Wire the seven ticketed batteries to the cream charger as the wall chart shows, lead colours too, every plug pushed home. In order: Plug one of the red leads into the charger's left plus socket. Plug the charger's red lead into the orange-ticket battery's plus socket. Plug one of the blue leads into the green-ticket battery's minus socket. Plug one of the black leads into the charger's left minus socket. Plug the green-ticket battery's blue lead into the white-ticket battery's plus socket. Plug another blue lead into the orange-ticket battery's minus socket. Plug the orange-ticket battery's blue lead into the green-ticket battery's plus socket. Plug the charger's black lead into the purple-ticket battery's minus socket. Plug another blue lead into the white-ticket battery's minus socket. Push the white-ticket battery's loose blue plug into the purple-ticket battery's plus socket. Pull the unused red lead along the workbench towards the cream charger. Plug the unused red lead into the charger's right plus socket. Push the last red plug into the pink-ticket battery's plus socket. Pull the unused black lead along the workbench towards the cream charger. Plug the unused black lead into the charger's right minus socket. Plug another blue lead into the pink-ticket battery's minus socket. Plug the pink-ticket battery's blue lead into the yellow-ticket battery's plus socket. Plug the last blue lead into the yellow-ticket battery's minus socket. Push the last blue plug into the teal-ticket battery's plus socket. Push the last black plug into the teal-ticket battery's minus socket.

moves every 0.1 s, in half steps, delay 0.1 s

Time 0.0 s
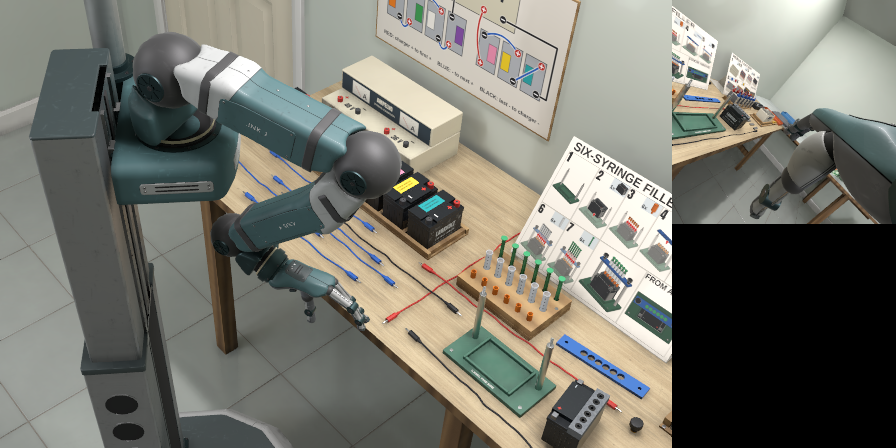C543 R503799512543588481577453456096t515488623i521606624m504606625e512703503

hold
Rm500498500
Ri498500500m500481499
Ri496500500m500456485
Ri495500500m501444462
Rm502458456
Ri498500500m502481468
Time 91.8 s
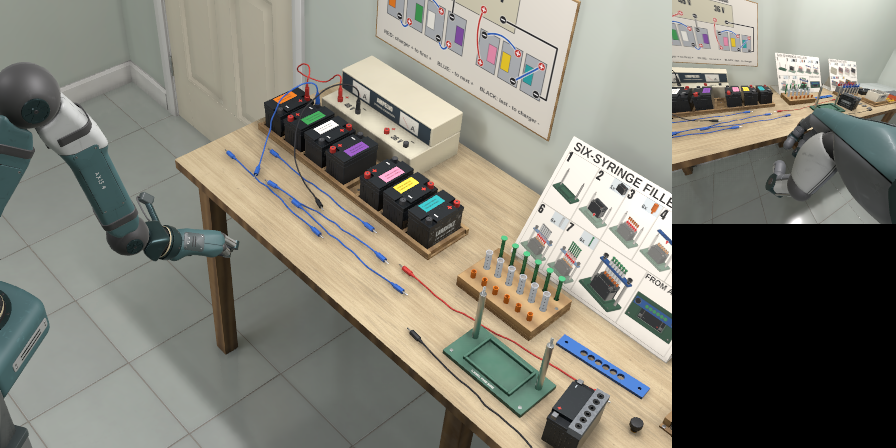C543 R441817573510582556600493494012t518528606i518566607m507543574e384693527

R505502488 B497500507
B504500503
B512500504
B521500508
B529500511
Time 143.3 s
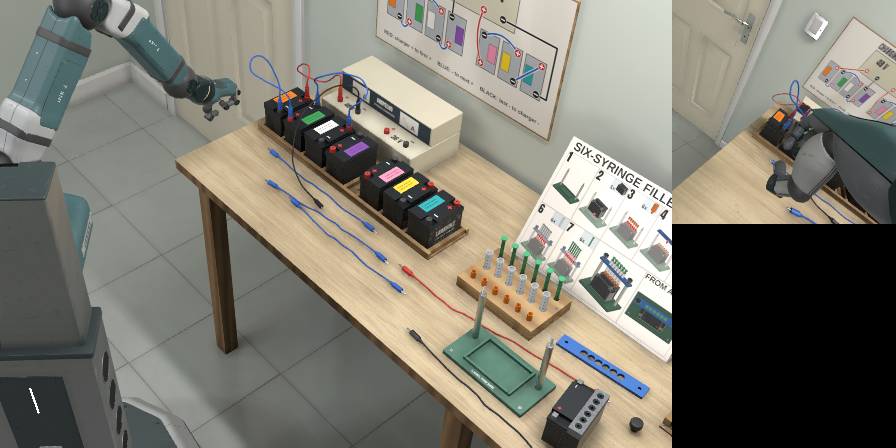C543 R435817687499597523571485568012t517528606i517566608m507543574e386701607

B473500500
B484500500
B496500498
B504500490
B508500476
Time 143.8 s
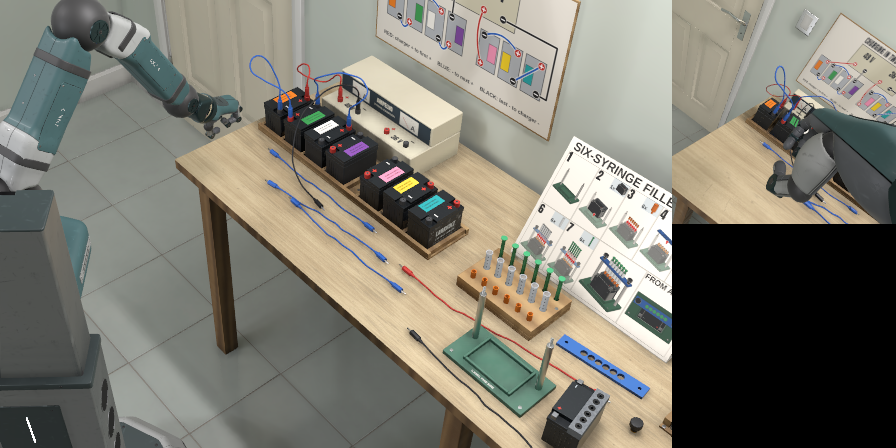C543 R437817673499597524571484568012t517528606i517566608m507543574e386701595

R491502504 B512500462
B516499450
R500502500 B519499440
B521499434
R508500489 B522499429
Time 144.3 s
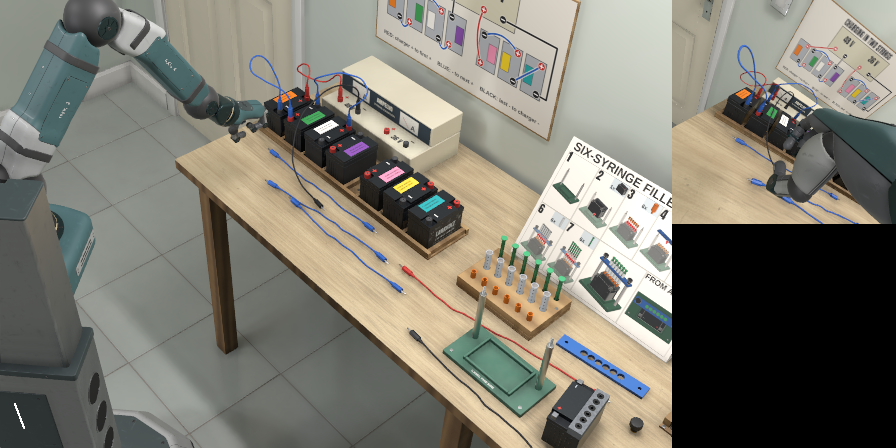C543 R456817668503597523581484556012t517528606i517566608m507543574e396701596

B523498427
B523498428
B521498434
B519499441
B516499451
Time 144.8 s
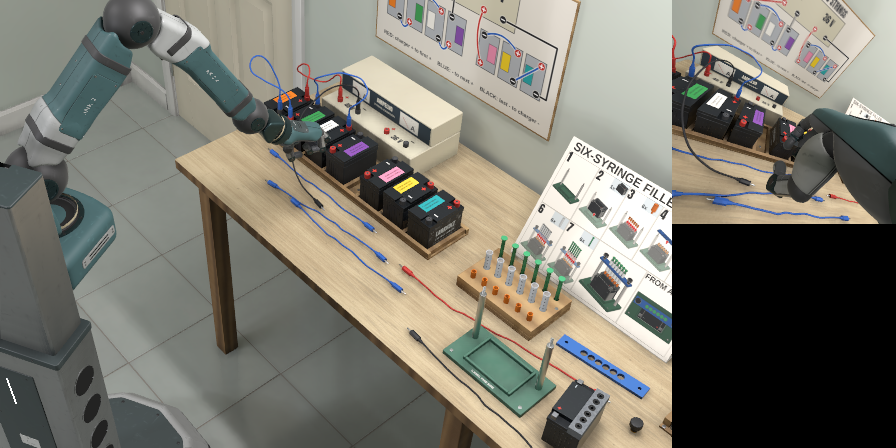C543 R490817648509597521594485532012t517528606i517566608m507543574e412701595

B512499462
B508499473
R503502492 B504499487
R500500491
R498500492
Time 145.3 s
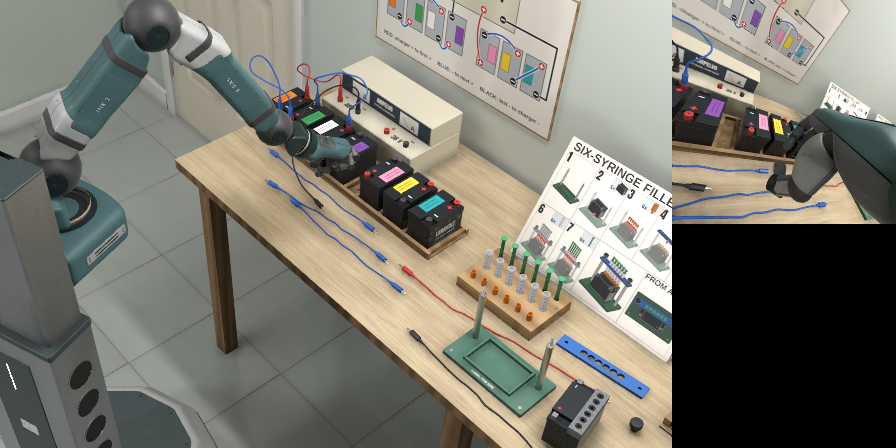C543 R504817635511597520597485520012t517528606i517566608m507543574e420701593

hold
hold
R497520504496494502500 B500500500
R492540515493488504500
R487560529490482503500
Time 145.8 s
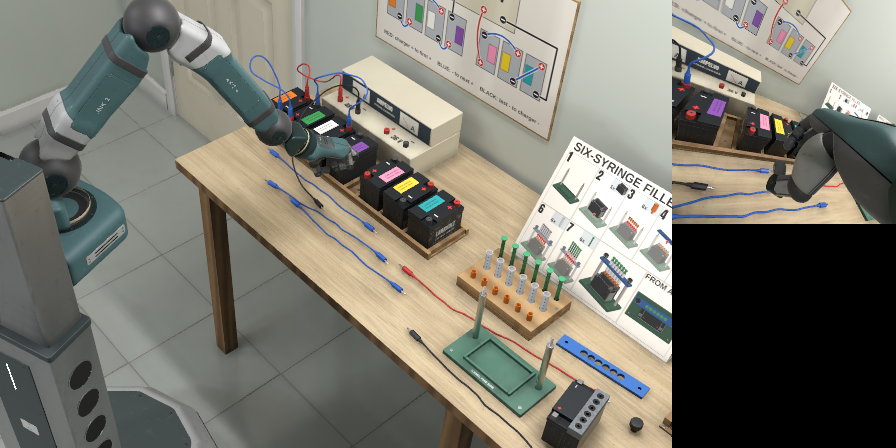C543 R503819637511598519596485522012t517528606i517566608m507543574e420702594

R485574537487478502500
R480584541484474503500
R478586542484474503500
R482584536487478502500
R488578526490482503500
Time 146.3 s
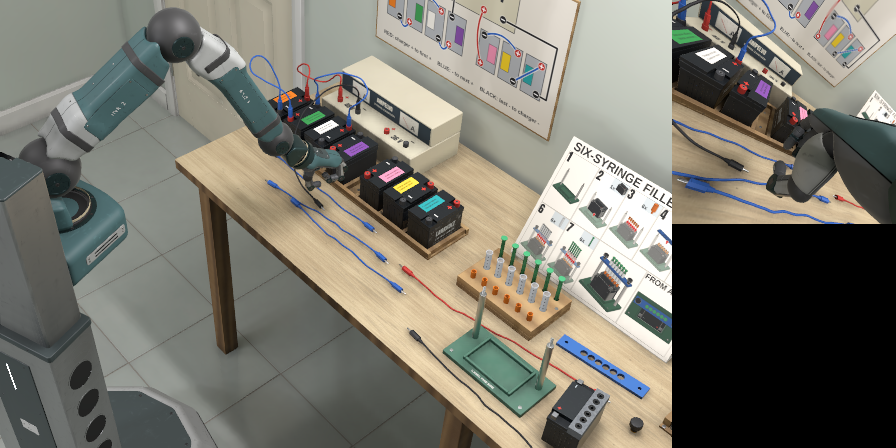C543 R497839647505600507590492543012t517528606i517566608m507543574e428714604

R495562512492488502500
R498544501496492500500
R500522496
hold
hold
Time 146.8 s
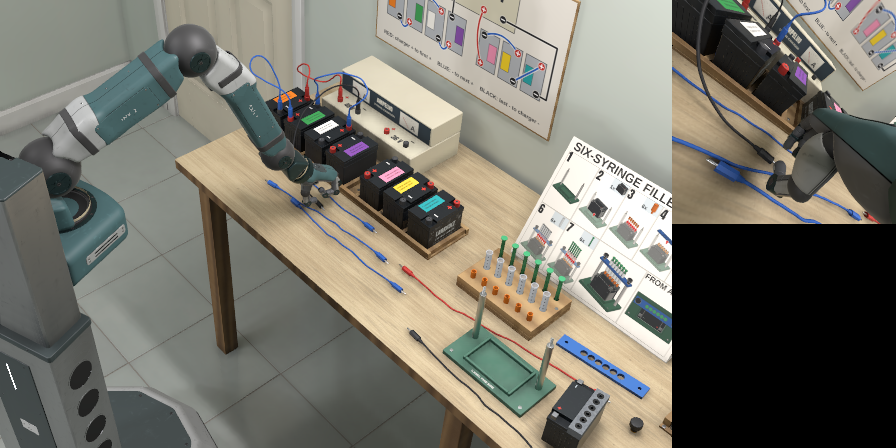C543 R495854652504600500585497552012t517528606i517566608m507543574e432725610

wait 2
R503502492
R503502487
R503500487
hold
R503502492
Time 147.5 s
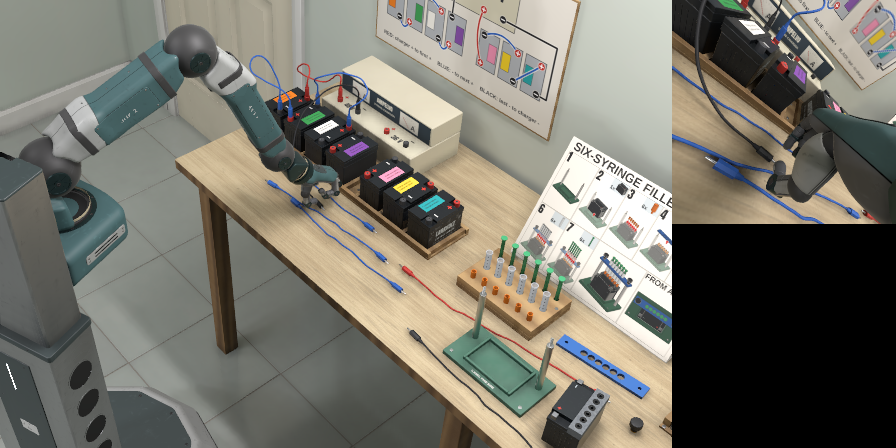C543 R495853651504600500585496552012t517528606i517566608m507543574e433725609

hold
R502500495501500502500
R502500495t500501500i500499500
Rt501503499i501497499m500500499
Rt500501500i500499500m499500500
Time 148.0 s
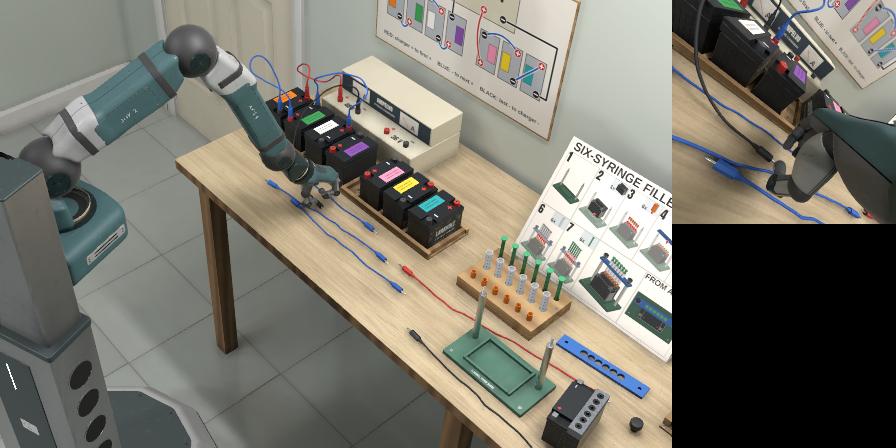C543 R495854651504600500586497552011t517528606i517565608m507543574e433725609

Rt500502499i500498499m500500499
Rt500499500i499500500m500500501
Rt500501499i500498499m500500499
Rt501503499i501496499m500500497
Rt501505498i501495498
Rt500499501i500501501m500500502
Rt500499502i500502502m500500502
R499506498500498500500i499502502m500500502
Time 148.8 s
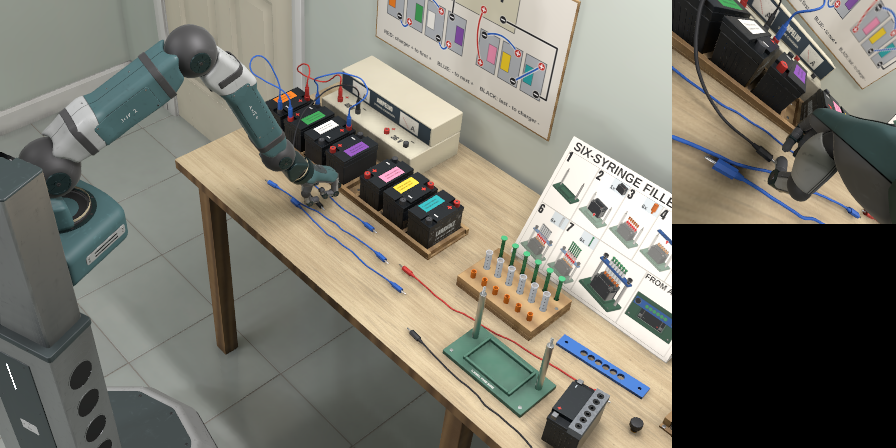C543 R496854651504600500586497552004t518533605i519560606m506543571e433725609

R496522511500494500500m500500501
R494534519500494500500
R495538512500496500500
R499530503t500505500i501495500
R501516497
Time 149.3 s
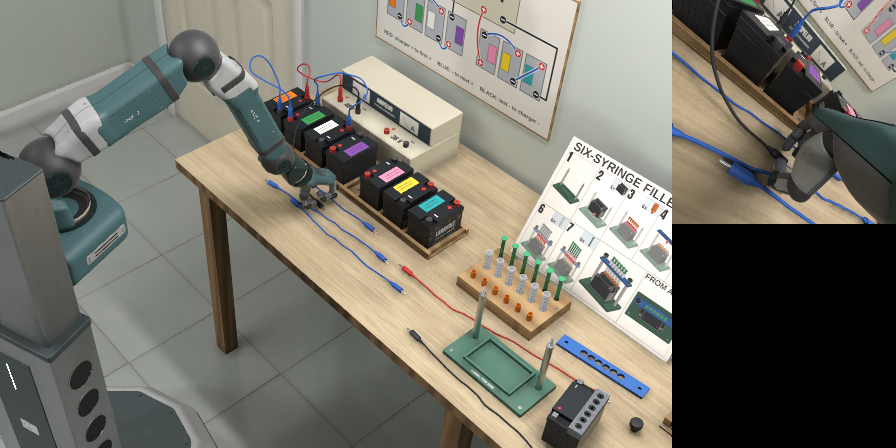C543 R494860654504600499584497555006t518531607i518563608m506543574e434730612

R500506496i501495500
hold
Rt501500499i500498499
Rt501502498i501496498m500501498
Rt501505497i501494497m500500497
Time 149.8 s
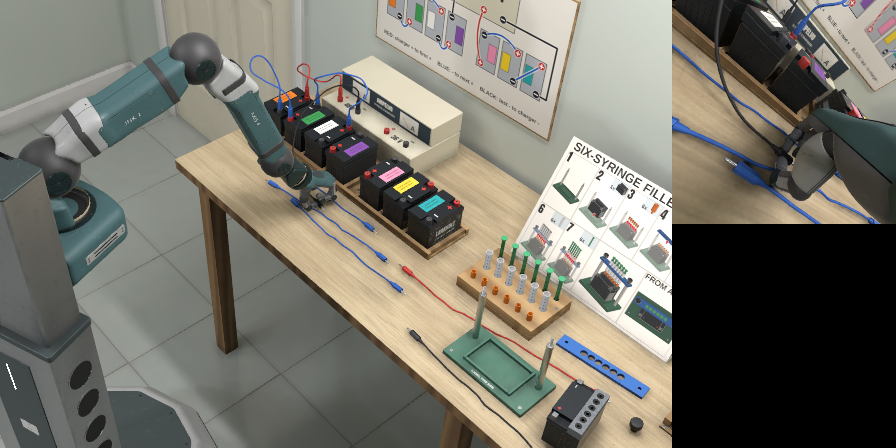C543 R494861655504600500584497555001t517534607i519558608m506543574e434731613

Rm500500497
Ri500495498m500500497
Rm500500497
Ri501495498m500500497
Rt501505498m500500497
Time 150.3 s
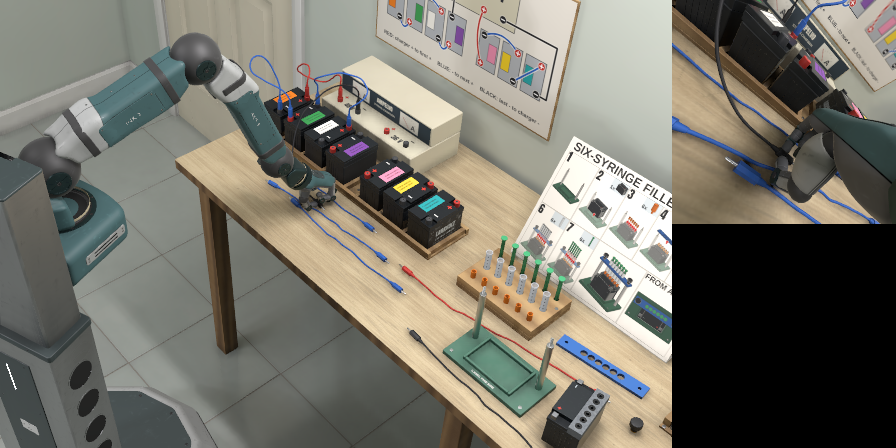C543 R494861655504600500584497555000t517535606i519556607m506544569e434731613

hold
Rm500500497
R502504495496494497500
R502504495489482492500
R502504495481468485500m500501498
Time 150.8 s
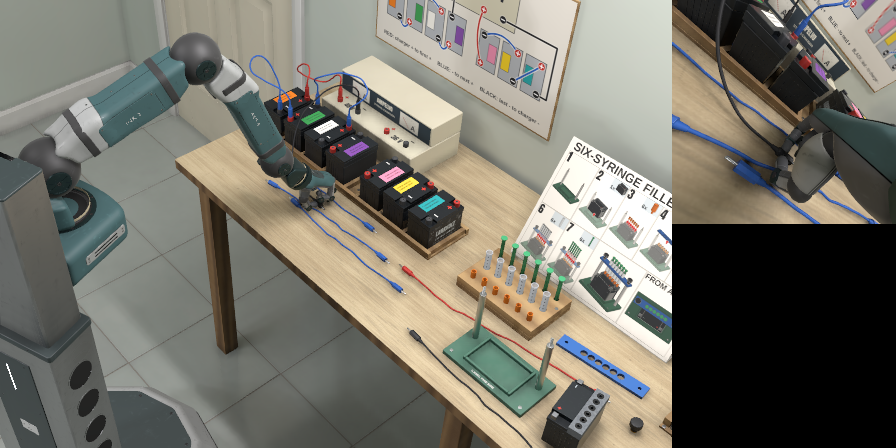C543 R494861655505600499583497556000t517535606i519556607m506544565e434731613

R500504496476458478500
R500504496473452473500
R499504494472450465500
R499504494473450460500
R499506494476454456500
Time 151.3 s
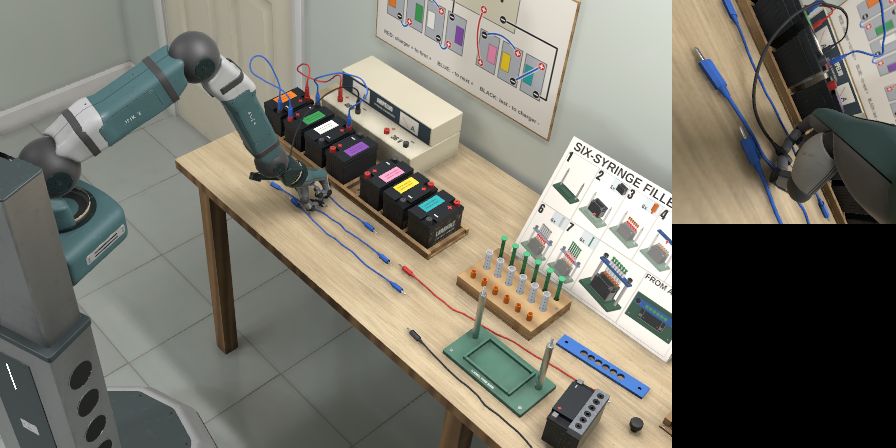C543 R495860655531594484554496584001t518535605i519557607m506545563e433731615

R499506494481460456500
R498506492484468459500
R500506491488476461500
R500506491491482469500
R501506493494488479500
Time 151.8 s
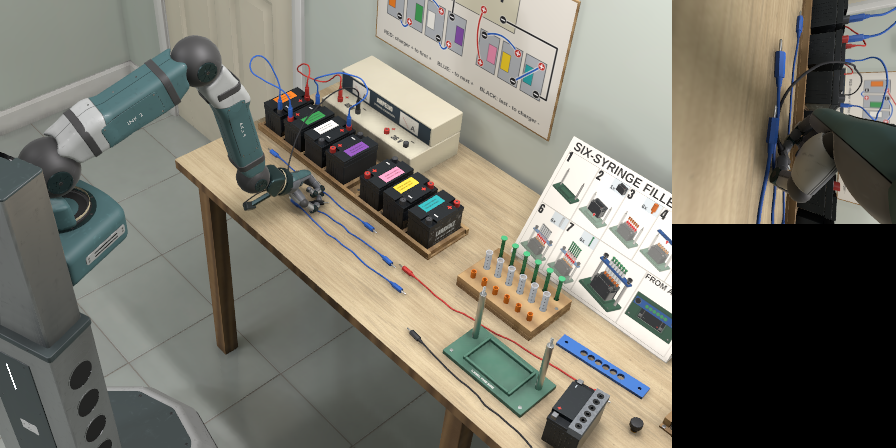C543 R496859655570570486522497597001t518535605i519557607m506545563e434736617

R501506493496494488500
hold
hold
Rt501507497i501492496
R504502494t502512494i502488493m500500501
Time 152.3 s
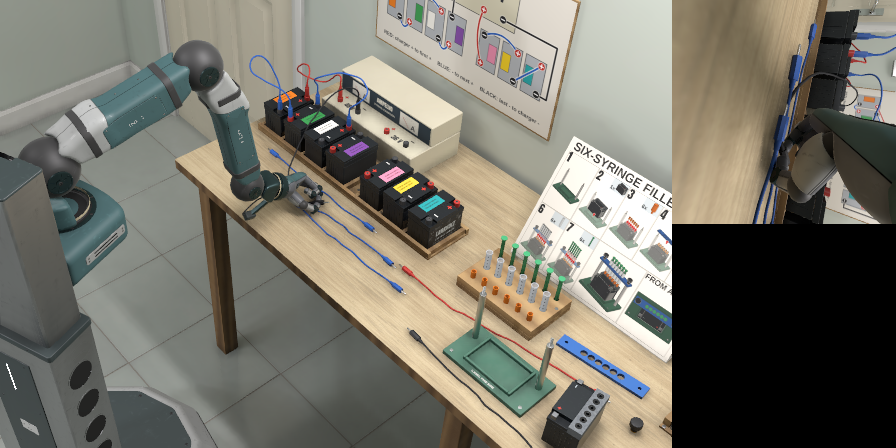C543 R496859655577562488517498599001t518535605i519557607m506545563e434738618

R504480494t502517491i503484490
R502456495501500502500m500501500
R501444493
R502448495
R504470494m500500499
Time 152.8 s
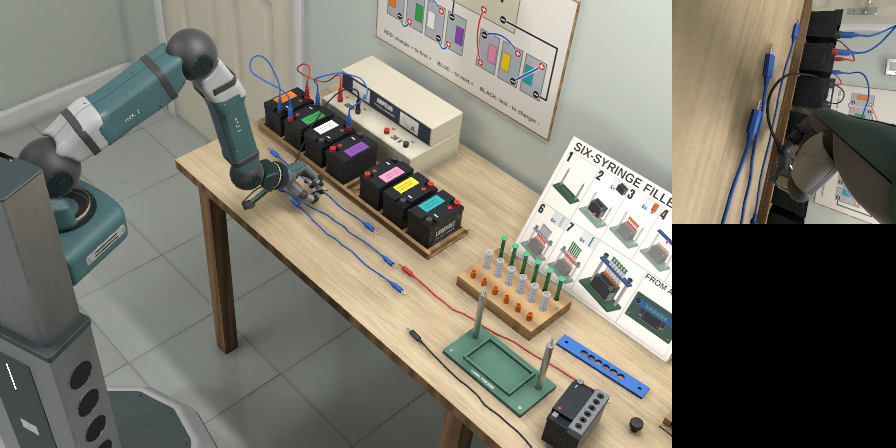C543 R496850655577563488517498598000t518536605i519556607m506545563e432731616

hold
hold
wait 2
R502496495
R502476495509504505500
R504452496518512509500
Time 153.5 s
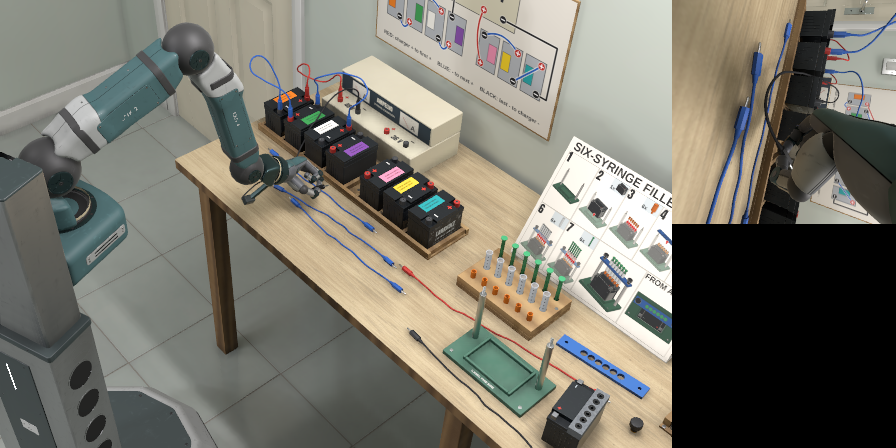C543 R496847655577563488517498598000t518536605i519556607m506545563e430727615

R510434502533520517500
R518424509545528523500
R523420515551530526500
R529420522554532527500
R532422524555530526500
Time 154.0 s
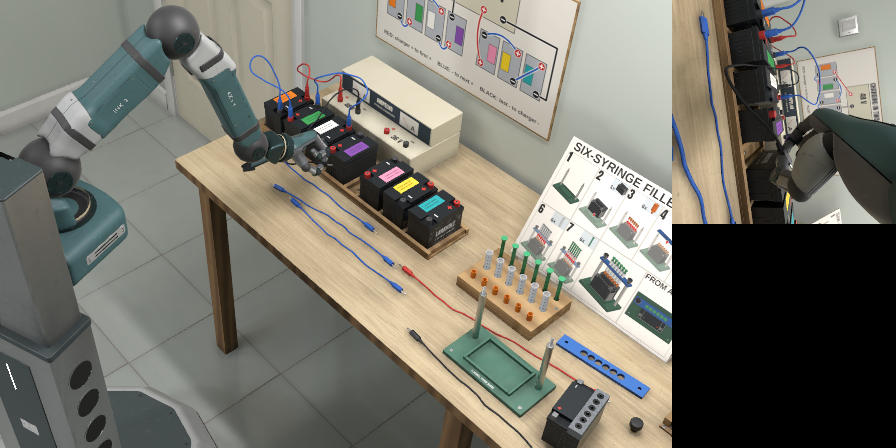C543 R498829658563578497540472587000t517536605i519556607m506545563e424714610

R533422526557530525500
R532424529557528525500
R532424529555526526500
R531428527556526528500
R531434527558524527500
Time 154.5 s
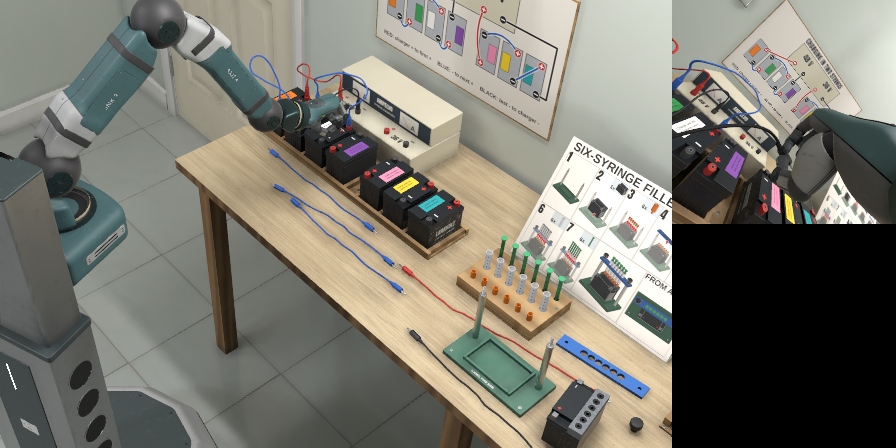C543 R506808669543586526570449550000t517536605i519556607m506545563e419707606

R530440530558524527500
R528448529558522527500
R525460528558520527500
R521474530561518528500
R516500532561516528500
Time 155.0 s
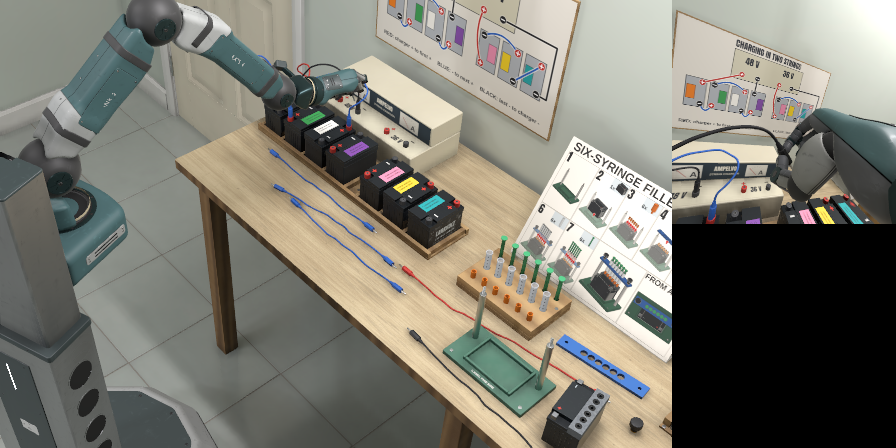C543 R513792680531572562590457505000t517536605i519556607m506545563e419706606

R512528534559514529500
R509564536557512530500
R507596537554510527500
R511608530539506521500
R515602522524504513500
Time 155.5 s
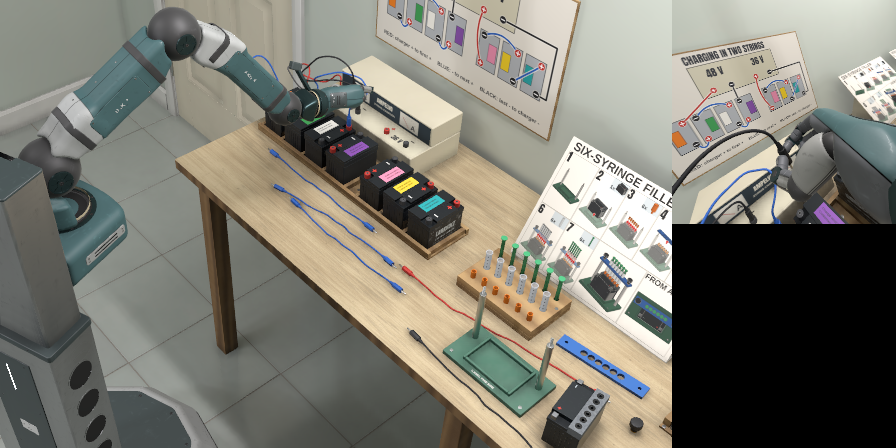C543 R515802693525538589597490477000t517536605i519556607m506545563e426721615

R517586512514502506500
R516572505
R515560504
R513548500500500500500
R507528496
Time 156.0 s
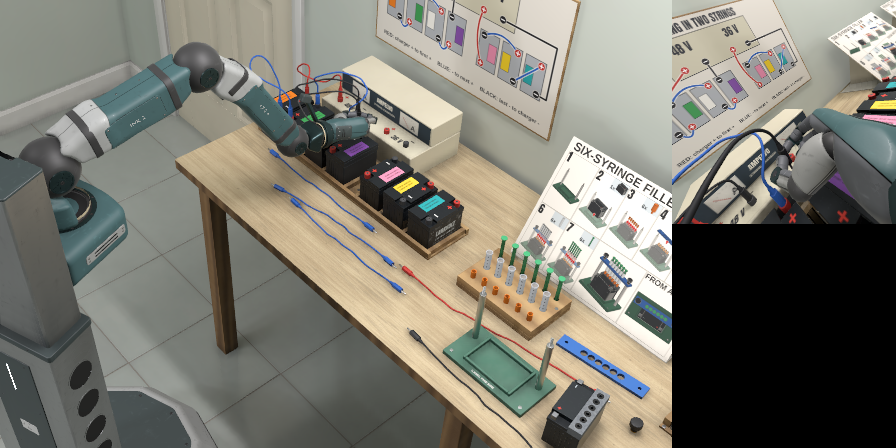C543 R519824698524529593597499475000t517536605i519556607m506545563e433743621

R504510494
hold
hold
hold
R501504493491498500500
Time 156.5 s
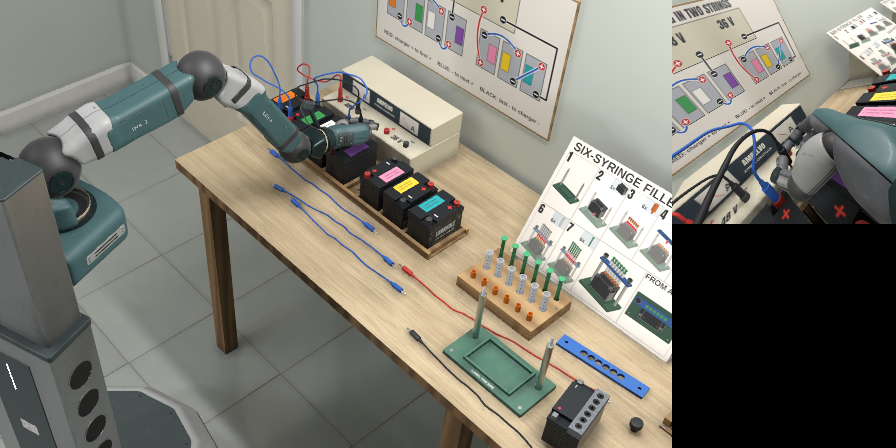C543 R520828699524529593597500475000t517536605i519556607m506545563e434746622

R501510493484496499500
R502510495488498499500
R502506495
R500506496
R500506496
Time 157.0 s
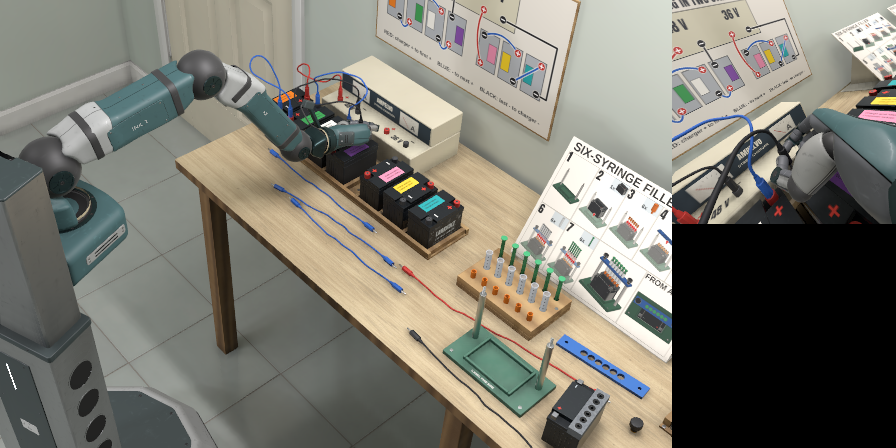C543 R520830698523536590597497476000t517536605i519556607m506545563e434746622

R500508496
R502508495
R502506495
hold
hold
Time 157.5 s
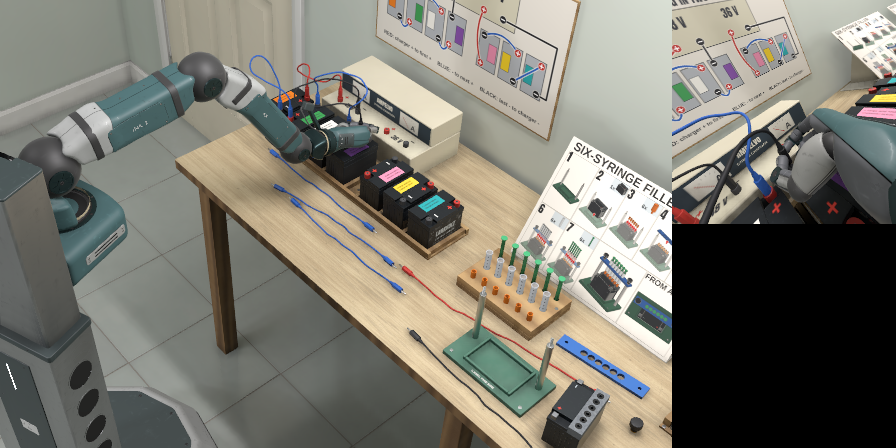C543 R520831698523536590597497476000t517536605i519556607m506545563e434747622

R499506494501498493500
R499510494500498487500
R499514494498498487500
R500518496497498490500
R500520496498498492500
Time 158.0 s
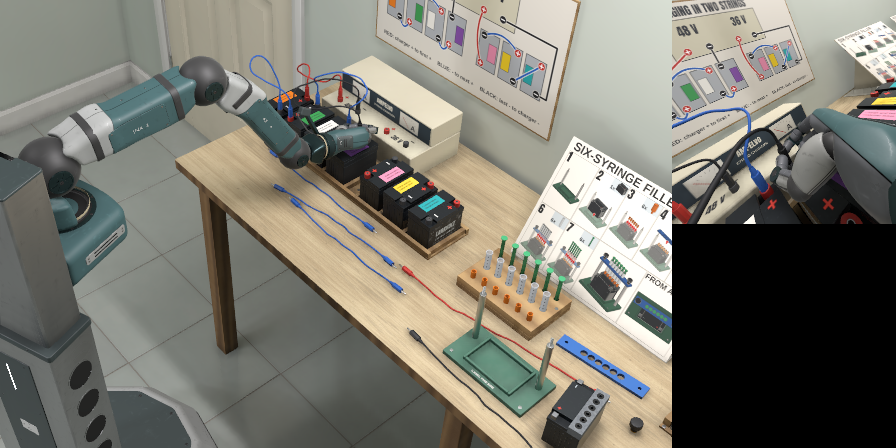C543 R519832698525535590597489478000t518536605i519556607m506545563e435750622

R499522494498498492500
R499528494
R499532494499500498500
R499530494
hold
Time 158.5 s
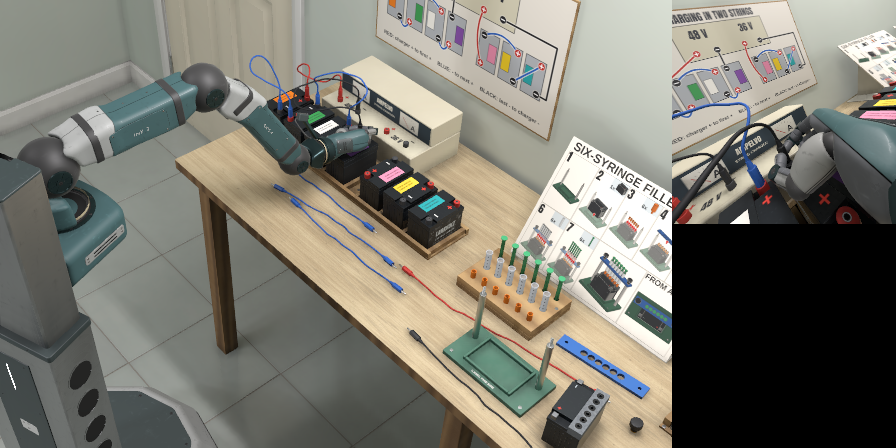C543 R520835698526534590596483478000t520537605i519557607m506545563e435754622

hold
hold
R499510494t499512494i502487493
R502500495501500502500t500504498i501495498
R502498495t500499500i499501500
R503498496502500499500t500497500i498503499
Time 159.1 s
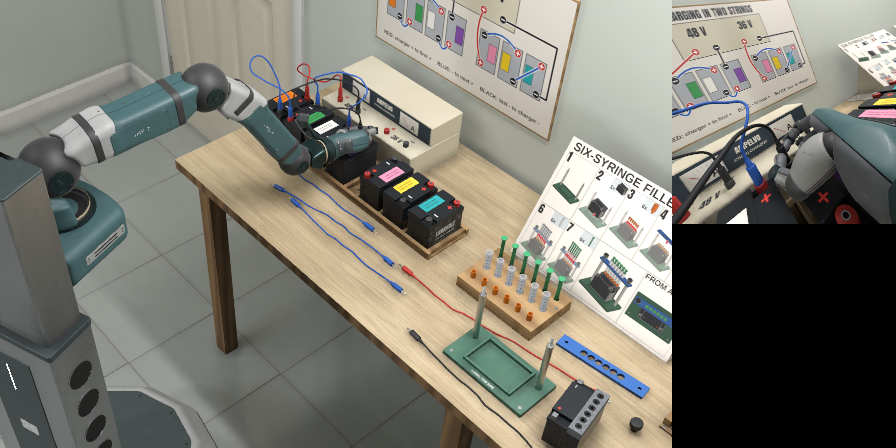C543 R520835698526534590596483478000t521536605i521557608m506545563e435753622

Rt500496500i499505499
R500498491t498493500i498508500m500499505
R491490469502502499500t497492501i499506500m500498507
R485480443499504498500t497497501m500499508
R479474412495508498500m500500506
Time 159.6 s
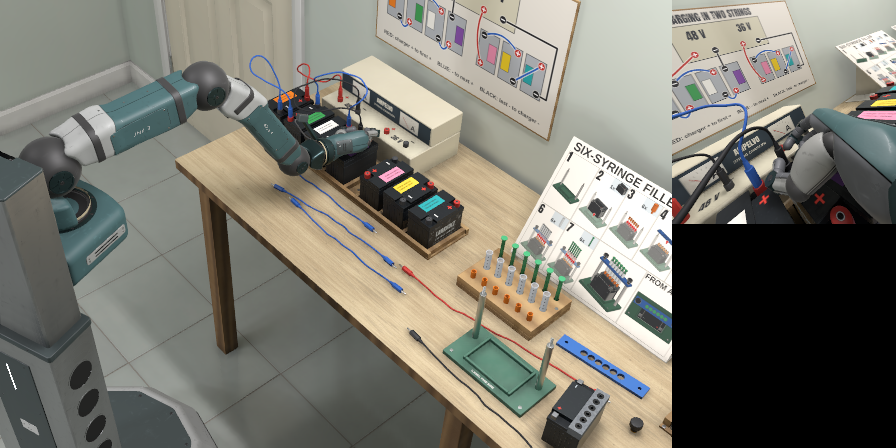C543 R519833696527533590596483477011t519528606i517565607m506544567e435751622

R480474392486510498500m500500505
R497488385464508495500i500500501
R516504387444504494500
R526514389433498495500
R527518388430494499500
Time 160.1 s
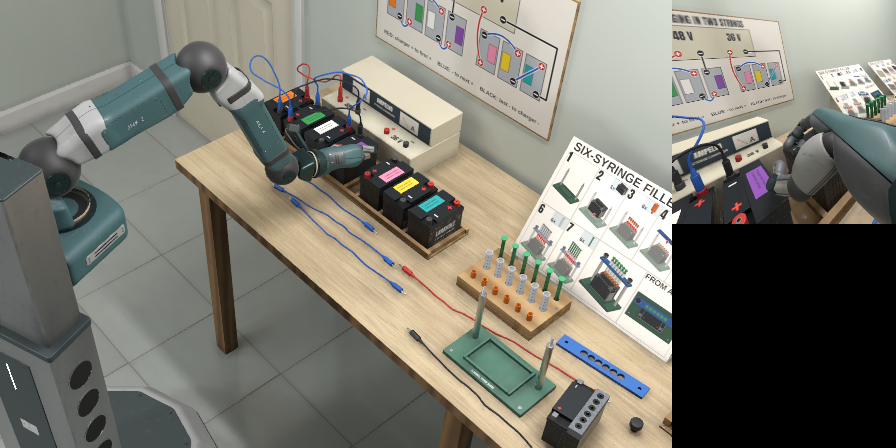C543 R518830669535554577593473477011t517528606i518566608m506543574e437734611

R529520387431492501500
R533520386433488504500
R535522385432484507500
R535522382434480510500
R535522380437476513500
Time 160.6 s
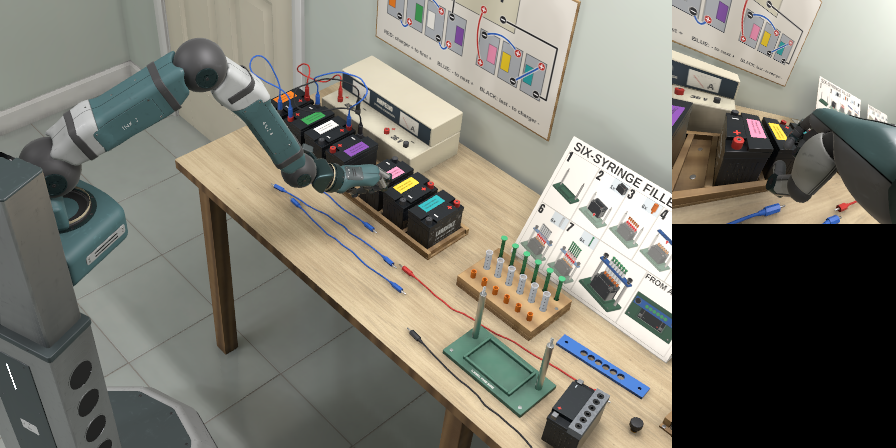C543 R526837638529590531594467507011t517528606i518566608m506543574e438725598

R534526379440472514500
R532536384445470516500
R527546397454472516500
R518552433472480511500
R506548468489490505500
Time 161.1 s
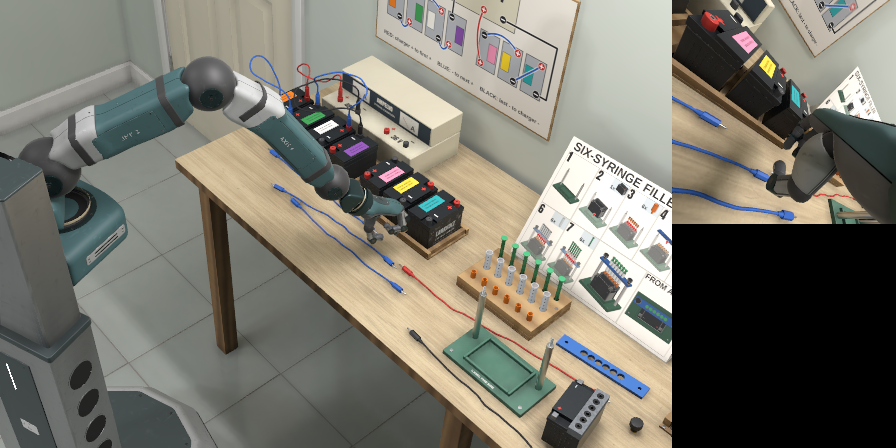C543 R534846608515598485590493543011t517528606i518566608m506543574e444730587

R501530484
hold
hold
hold
hold
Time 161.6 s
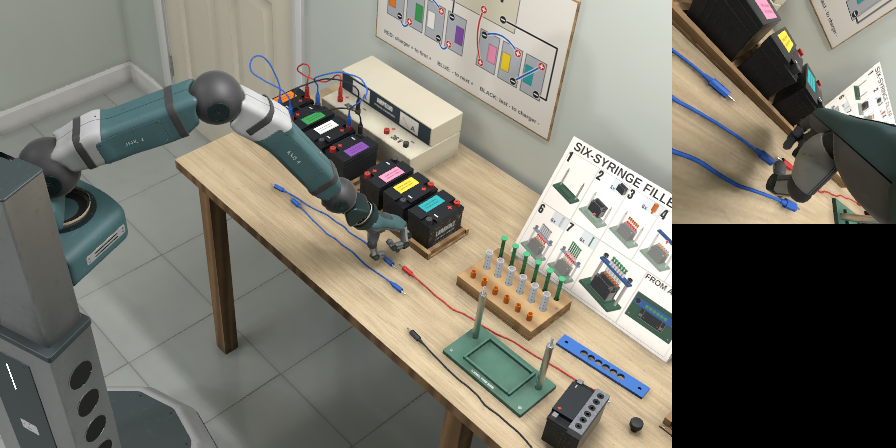C543 R535853605514597480589497546011t517528606i518566608m506543574e446735587

hold
R500502491
R499502489
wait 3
R500520496500496500500t500501499i500498499
R499540498497494499500t500504499i500496498m500500498
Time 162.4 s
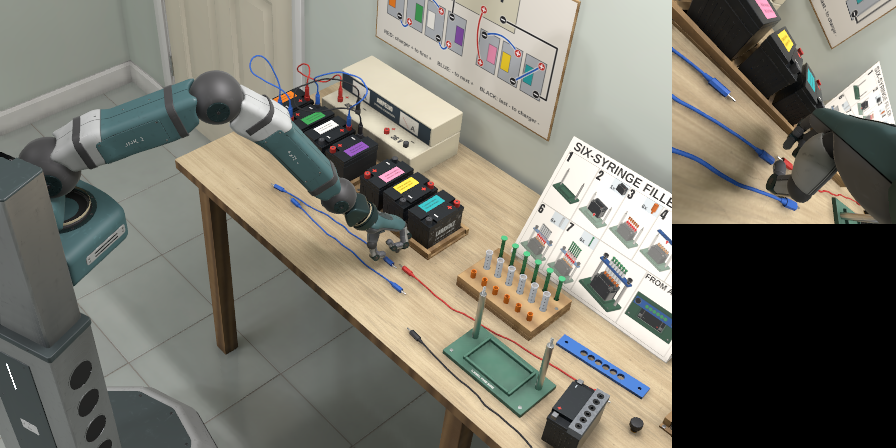C543 R535853605514597480588497547011t517528606i518566608m506543574e446735586

R498542496t500501500i500498499m499500500
R499534494t500503499i500497499m500500499
R499520494t500503501i500496501m500500501
hold
R498506492500498500500t500503501i500496501
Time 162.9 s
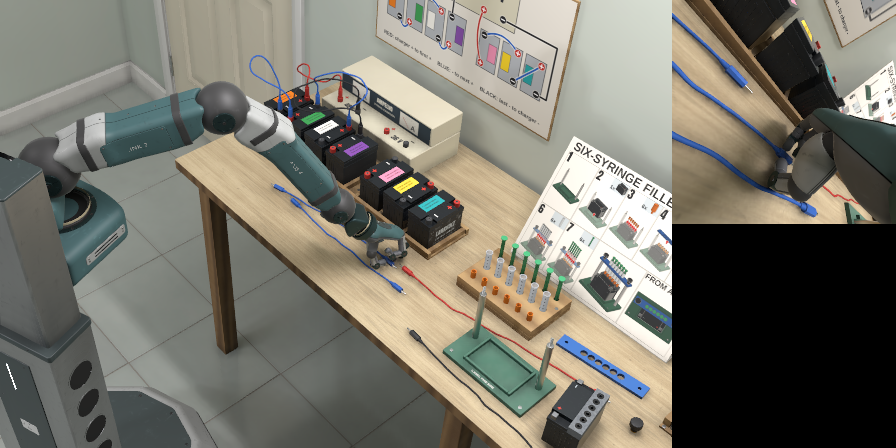C543 R535861606515597479587497549005t517532606i518561607m506543573e448741587

Ri500496500
Rt501503500i501496500
Rt501498500i500500501
Rt501500499i500499499
Rt501503498i501497498m500500497
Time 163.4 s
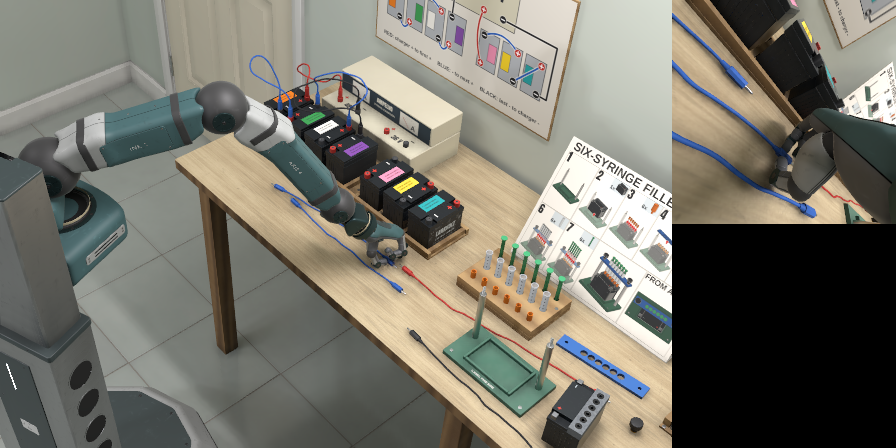C543 R535861606515596479587497549002t517534606i519558607m506543574e448741588

Rt501505498i501496498
Rm500500497
Rt500504499i500495499m500500497
Rm500500497
Rm500500497
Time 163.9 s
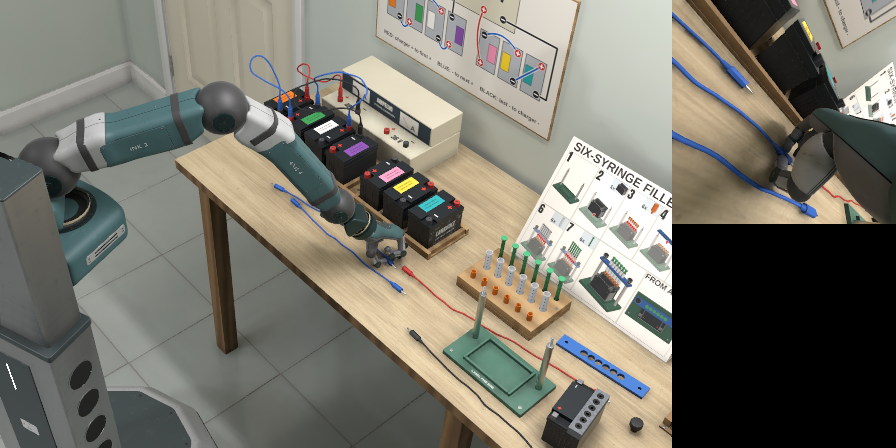C543 R535861606515596479587497549000t518535605i519557607m506543569e448741588

R499506489t500505498i501495498m500500497
hold
R499506489500498500500m500500497
R499506489493488495500
R497506490484478490500
R497504490477470485500m500501498
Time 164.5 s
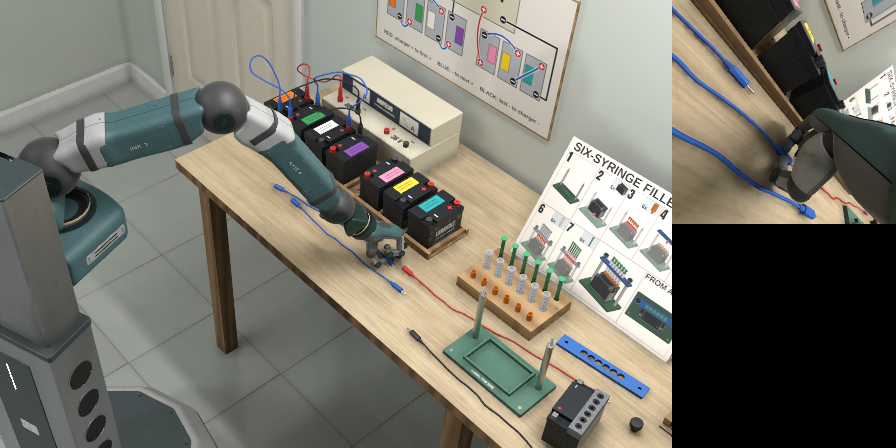C543 R535861606518596477585497552000t518535605i519557607m506543565e448741588

R498504492471464478500
R498506492469464473500
R498506492470466470500
R498506492472470469500
R497506490474476470500
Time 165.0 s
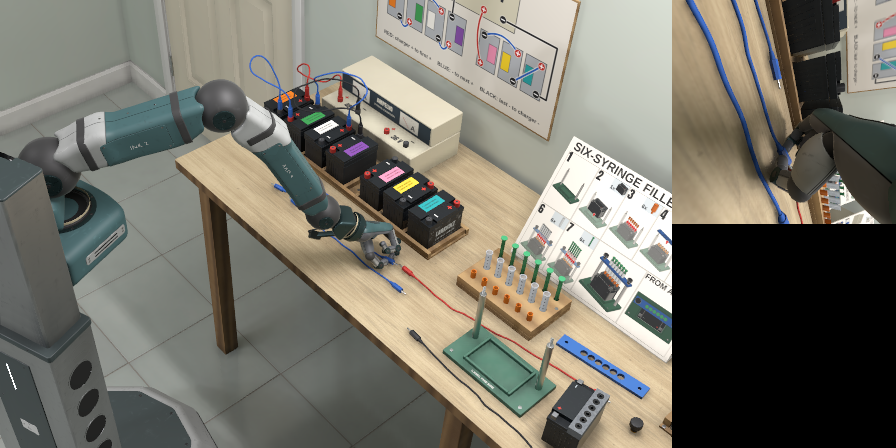C543 R536860606547580463565497576000t518535605i519557607m506544563e448741589

R497506490480482474500
R500506491485488478500
R500506491492492488500
hold
hold
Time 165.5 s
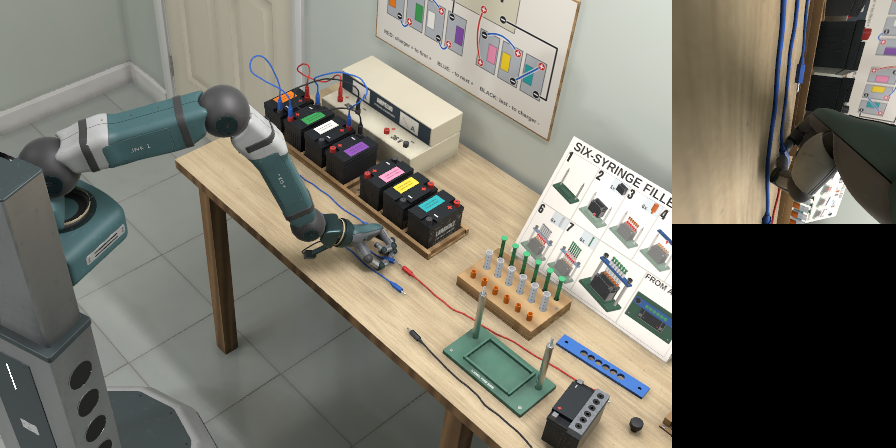C543 R536859606568562460552497585001t517535605i519558607m506544563e448745590

Rt500505498i501492496
R499500489t501511495i502488493m500500501
R499476489t502515492i504484490
R498446492t502516492
R488416499t502512494i503487492m500501499
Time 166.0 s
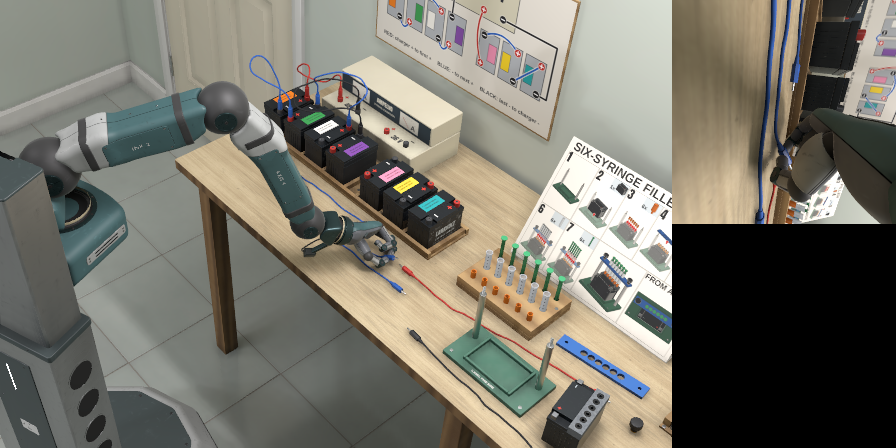C543 R536856606568562460552498585000t517536605i519557607m506544564e448743590

R475394508500496500500t501509497i502490495
R465386515500494500500t501507498i502491496
R459388520500492500500t501509496i502490494
R455388522500492500500t501511495i502488493
R454388520501492502500t502513493i503487491
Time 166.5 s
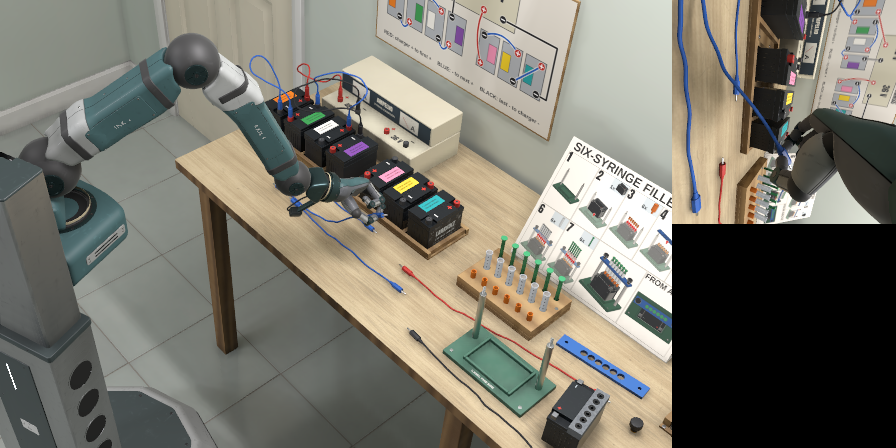C543 R527826612570561463548498588000t517536606i519557608m506545563e436718590

R454388520501492502500t502514492i503485490
R453390523503492501500t503516491i502484488
R447396528507494501500i504484489
R442410535513496505500
R431456550531504509500
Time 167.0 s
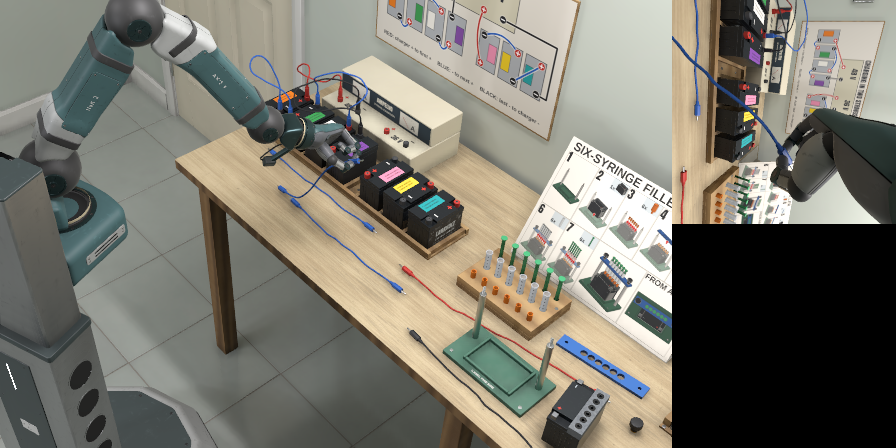C543 R513796621572563470542494590000t517536605i519556608m506545563e414695588

R425508560550510515500
R430550561559514520500
R435574559560516522500
R437582558561516524500
R436584556559514524500
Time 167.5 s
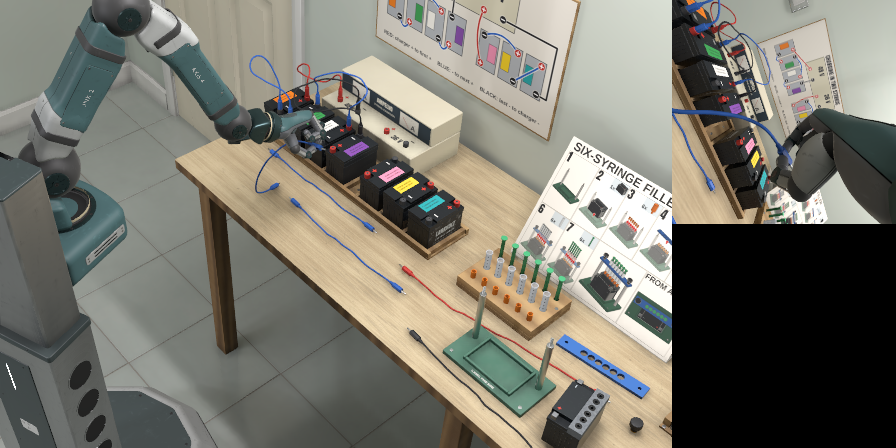C543 R492805639557582498556463574000t517536605i519556608m506545563e408693593

R436584556560514526500
R437582558558512527500
R446574558559512529500
R459560556560514531500
R479534557559514533500
